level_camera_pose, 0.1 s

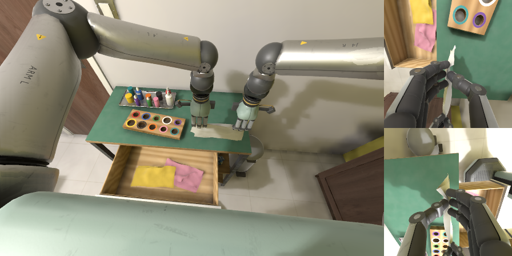R 208 520 363, 0 100 0, -8 0 -100, 0, tips 0 -8 144, 23 5 145, 0 9 147, -23 5 145. L 33 520 379, 1 100 0, 10 0 100, 0, tips 0 7 144, 23 -5 145, 0 -11 147, -23 -5 145. Base. Head 5 56. Camera 1490, 0 83 56, 100 0 0
R552630341500600500492500400000t500500500i500500500m500500500r500500500 L508630345501600500510500600000t500500500i500500500m500500500r500500500 B500500500 E500500

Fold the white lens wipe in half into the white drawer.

R551630334500600499492499400000t500505498m500495499 L508630338501600500510500600001t500495498i500499500m500506498
